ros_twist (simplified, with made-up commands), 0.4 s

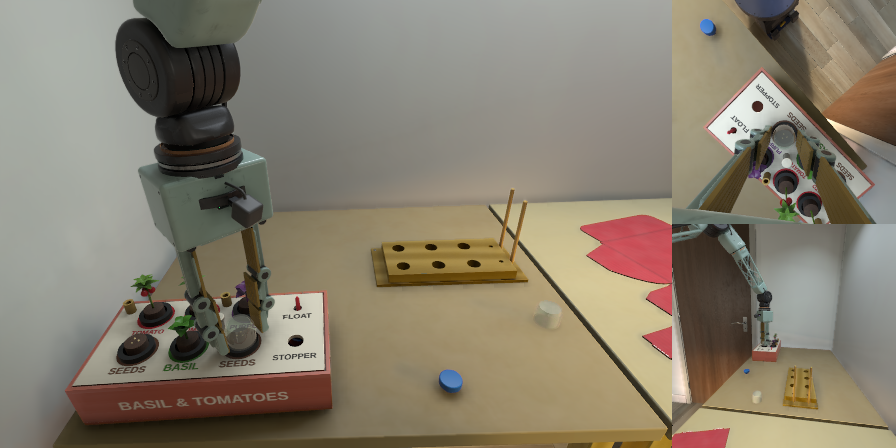R 753 -502 114, 0 0 -100, 77 64 0, 50. Base. Camera 606 -108 487, 1 -88 -48, -100 1 -4

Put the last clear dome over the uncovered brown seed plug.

twist: {linear: {x: -0.007, y: 0.000, z: 0.065}, angular: {x: 0.00, y: 0.00, z: 0.00}}
gripper: {position: 0.050}
cmd_vel: {linear: {x: 0.000, y: 0.000}, angular: {z: 0.000}}
